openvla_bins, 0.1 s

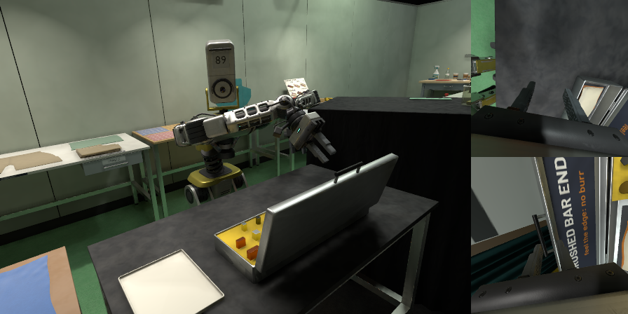R 264 -6 794, 51 74 -43, -31 63 71, 29. L 291 -28 1273, 17 97 15, 57 3 -82, 56. Base. Camera 557, -6 -95 -31

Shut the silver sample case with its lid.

132 130 123 127 128 127 66 126 124 135 130 127 130 136 128 128 128
